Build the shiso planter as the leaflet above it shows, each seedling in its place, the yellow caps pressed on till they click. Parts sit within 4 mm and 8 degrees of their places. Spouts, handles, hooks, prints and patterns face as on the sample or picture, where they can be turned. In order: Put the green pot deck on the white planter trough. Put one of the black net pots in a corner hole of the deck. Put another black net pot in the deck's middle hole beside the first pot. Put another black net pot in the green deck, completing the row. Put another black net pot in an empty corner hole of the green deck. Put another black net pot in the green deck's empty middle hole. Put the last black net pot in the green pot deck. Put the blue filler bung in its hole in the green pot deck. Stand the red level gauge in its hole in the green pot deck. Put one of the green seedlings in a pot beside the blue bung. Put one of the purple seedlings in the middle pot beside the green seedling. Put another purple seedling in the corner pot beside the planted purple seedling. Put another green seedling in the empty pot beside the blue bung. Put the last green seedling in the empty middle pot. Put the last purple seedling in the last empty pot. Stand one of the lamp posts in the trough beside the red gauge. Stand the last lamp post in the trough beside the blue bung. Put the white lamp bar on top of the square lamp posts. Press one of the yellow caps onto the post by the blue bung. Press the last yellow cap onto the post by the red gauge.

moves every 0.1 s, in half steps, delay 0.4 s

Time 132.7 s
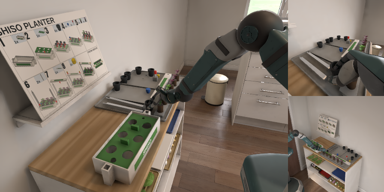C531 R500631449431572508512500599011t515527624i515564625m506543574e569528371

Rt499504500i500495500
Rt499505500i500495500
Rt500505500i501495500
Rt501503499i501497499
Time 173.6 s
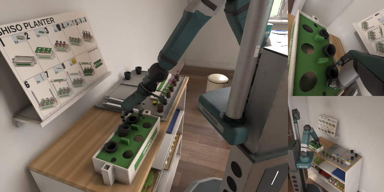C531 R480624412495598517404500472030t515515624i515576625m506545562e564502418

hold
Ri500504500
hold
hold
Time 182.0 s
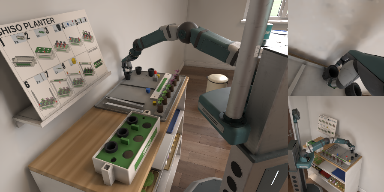C531 R464630554500600500429500570026t515518624i515574626m506544571e547550477

R500492494
R503484486m500500497
R508478467500498500500
R514478441500494500500
R518478419500492500500m500501498
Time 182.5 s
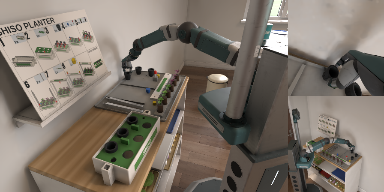C531 R464630553500600500429500570025t515518624i515574625m506544567e547550477

R521478404500492500500
R521480397500490500500
R522482395498490499500
R523484394499488497500
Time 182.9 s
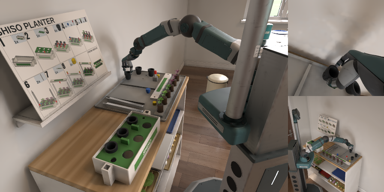C531 R467626544500600500427500568025t515518624i515574625m506544564e550535471

R521484393499488497500
R521484393498488499500
R521486393498488499500
R519486392498486499500
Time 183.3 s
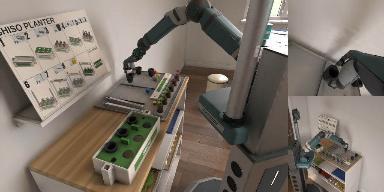C531 R471622525499600501423499563026t515518624i515574625m506545563e554523462

R517486392498484499500
R515486393498484499500
R513486392498482499500
R511486391498482499500
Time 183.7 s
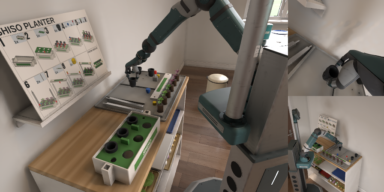C531 R478619500499600500416499555026t515518624i515574625m506545563e562509448

R509486391498480499500
R507484390498478499500
R505484389498478499500
R503484389498478499500
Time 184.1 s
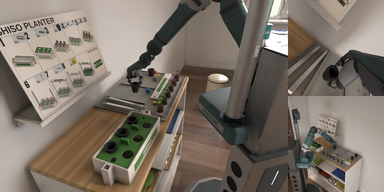C531 R481616480499600500411499545026t515518624i515574625m506545563e566504440

R500484387498476499500
R498484387498476499500
R496484386498474499500
R492484385500474500500
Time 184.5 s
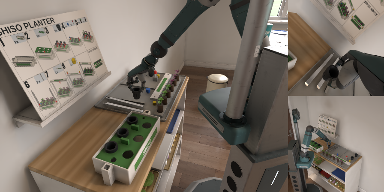C531 R485613454500600500404500529026t515518624i515574625m506545563e574498429

R489484386498474499500
R487484387498476499500
R485484386498476499500
R485486386500474500500
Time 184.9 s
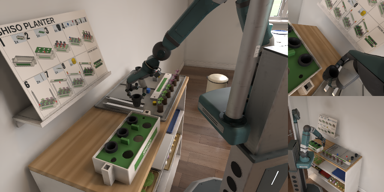C531 R485610434500600500401500514026t515518624i515574625m506545563e578496424

R484488384499474502500
R484490384497476501500
R485492386498478499500
R486500391498480499500
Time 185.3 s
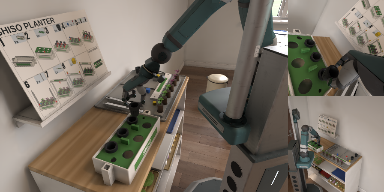C531 R484606411500600500400500495026t515518624i515574625m506545563e579496419

R487508400498480499500
R490516414500484500500
R492522432499488502500
R496528452497492501500
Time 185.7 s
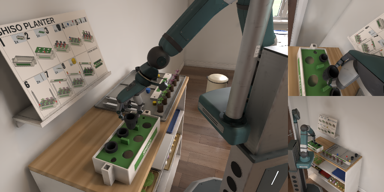C531 R481604388500600500403500477026t515518624i515574625m506545563e576497414

R498530470
R499524485500498500500
R500516494
hold
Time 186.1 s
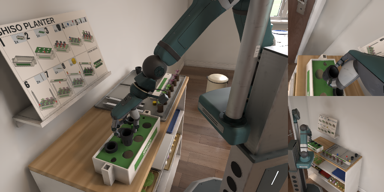C531 R479608369500600500407500464026t515518624i515574625m506545563e568501406

R502502501
hold
R500500500
hold
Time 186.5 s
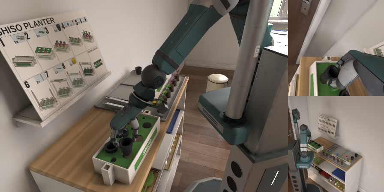C531 R478613366500600500407500463026t515518624i515574625m506545563e566503405

hold
R501504503
R502508505
R501510504
R499512502
R500522500
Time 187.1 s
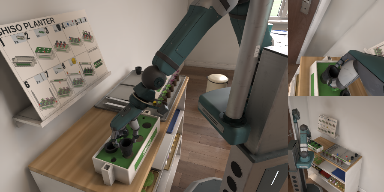C531 R479613366500600500407500463026t515518624i515574625m506545563e566503405

R503530499
R501532498
R500530500
R500522500
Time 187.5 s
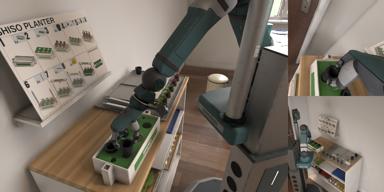C531 R479616367500600500407500463026t515518624i515574625m506545563e564504404

R500512500
R500506500
hold
hold
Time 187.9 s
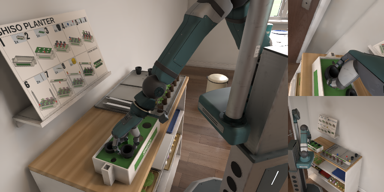C531 R479622366500600500407500463026t515518624i515574625m506545563e561506403

hold
Rt500505499i501494499
Rt500499500i500499500
Rt500498500i500502500
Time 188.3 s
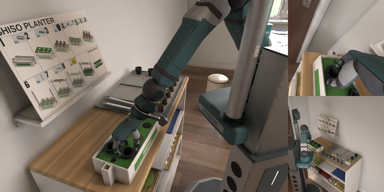C531 R479624366500600500407500463026t515518624i515574625m506545563e560507403

Rt500497500i500504500
Rt500497500i500504500
Ri500503500
Rt500499500i500502500m500499504
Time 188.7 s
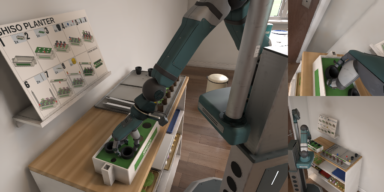C531 R479624366500600500407500463028t515516624i515574625m506545563e560507403

Rm500498507
Ri500501500m500499509
hold
Rm500501504
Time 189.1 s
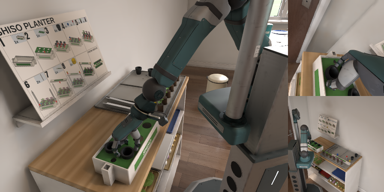C531 R479624366500600500407500463033t515514624i515578625m506545563e560507403

Rm500500503
Rm500500502
R502494501
R502484501
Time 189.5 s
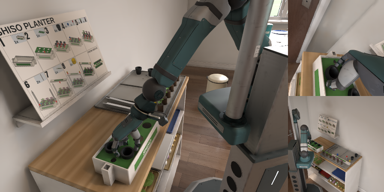C531 R479624366500600500407500463033t515514624i515579625m506543572e560507403

R502474505t500496500i500505500
R503466516499502502500
R506464538501504503500
R513472566504506501500
R515482588506508502500
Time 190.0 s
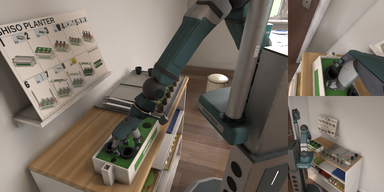C531 R479622367500600500407500463033t515513624i515579625m506543574e561506403

R515488603507510505500
R515490607507512505500
R516492610508514503500
R518492612508514503500
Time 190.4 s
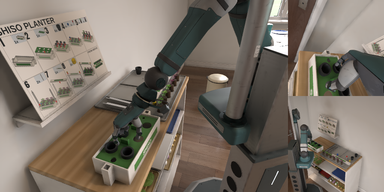C531 R480616375499600501406499466039t514510624i515584625m506543574e567502407

R518494612508514503500
R518496612508516503500
R517498614508516503500
R517498614510516501500
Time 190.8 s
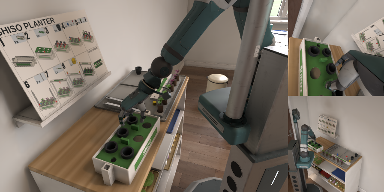C531 R483613397496600506403498474039t514510624i515584625m506543574e573498415

R517498614510516501500
R516498616510516501500
R517500614508516501500
R517500614509516499500
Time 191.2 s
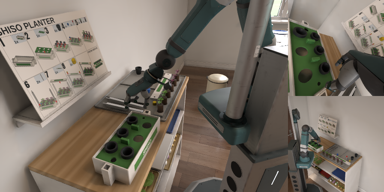C531 R486612420495599512401496486039t514510624i515584625m506543574e577496421

R517500614509516499500
R519500615511516500500
R519500615511516500500
R519500615509516499500
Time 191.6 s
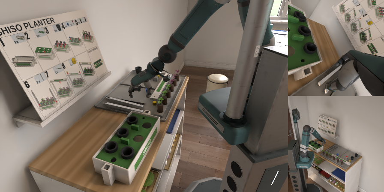C531 R490612446496598519400496499039t514510624i515584625m506543574e579496427

R517502614509514499500
R517502614509514499500
R519502615510512497500
R519502615510512497500
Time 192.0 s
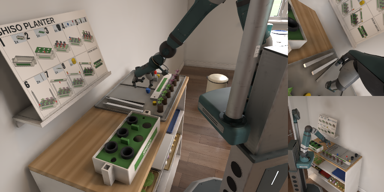C531 R493612470499597526401496510039t514510624i515584625m506543574e577497433

R518504612510512497500
R518506612510510497500
R518506612510510497500
R519506613510508497500
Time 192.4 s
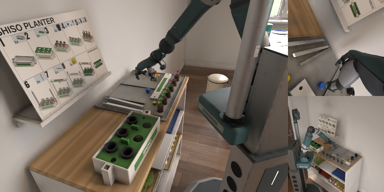C531 R495612491503595531402497519039t514510624i515584625m506543574e575499439

R520508611510508497500
R518510610510508497500
R518512610508506494500
R518516606508506494500
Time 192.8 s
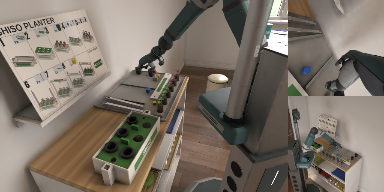C531 R499613518508593537404497527039t514510624i515584625m506543574e571505452

R516518599508504496500
R514518588508504496500
R512522574507502498500
R509524558505502498500
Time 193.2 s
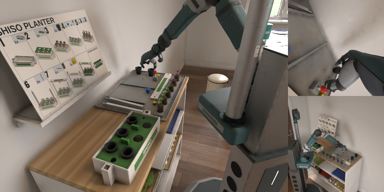C531 R502615538513590541405499532039t514510624i515584625m506543574e569511460

R508526543
R505524527503500499500
R502516511
R501508503502500501500
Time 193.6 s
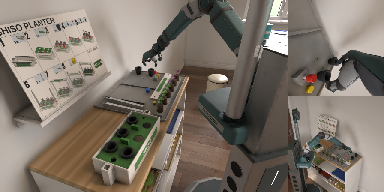C531 R504619558516588545406500535039t514510624i515584625m506543574e567519470

R502504501
hold
R500502500
hold
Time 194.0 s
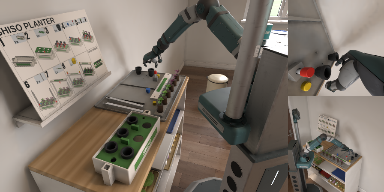C531 R505624564518587547406500535039t514510624i515584625m506543574e566524475

hold
hold
R498506499
R498516499
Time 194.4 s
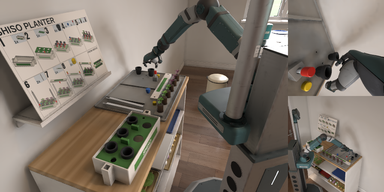C531 R505625564518587547406500535039t514510624i515584625m506543574e566525475

R498524499
R500524500t501504500i500495500
R501520498t501506500i501496500
R501514498t500504500i500496500
Rt500504500i500497500
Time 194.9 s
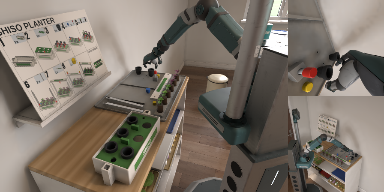C531 R505627564517587547406500535039t514510624i515584625m506543574e565526476

Rt500499500i500499500
Rt500504500i500495500
Ri500495500
Rt500504500i500495500
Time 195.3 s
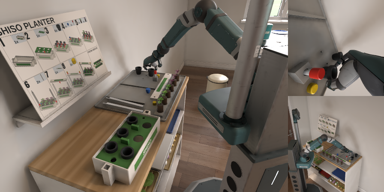C531 R505631564517587547406500535032t515514624i515580625m506543574e564528477

Rt500500501i500499500
Rt500504500i500495499m500500499
Rt501509499i501491499m500500497
Rt501511498i501490498
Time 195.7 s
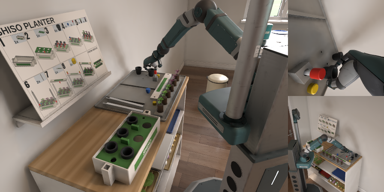C531 R505631564517587547406500535028t515517624i515576626m506543574e564528477

Rm500500497
Rt500511498i501489498m500500497
Rm500500497
Rm500500497
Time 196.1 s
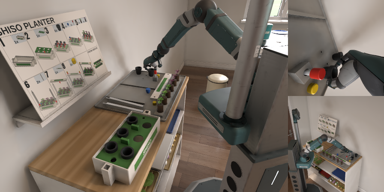C531 R505631564517587547406500535026t515518624i515574625m506543572e564528477

R500498500
R500490500m500500497
R499478496
R494464481500498500500m500500497
R487454464500494500500
R482452438500490500500
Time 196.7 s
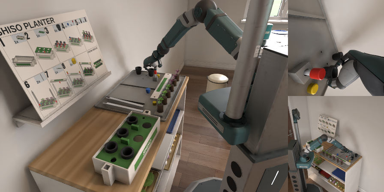C531 R505631564517587547406500535025t515518624i515574625m506543568e564528477

R476456419500488500500m500501499
R471464407498486499500
R469474402498486499500
R470480400500484500500
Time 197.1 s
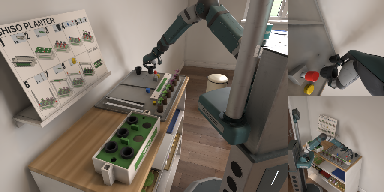C531 R504624560516587547406500533025t515518624i515574625m506544564e566523473

R470484400500484500500
R468486398498482499500
R468488398498482499500
R470490398498482499500
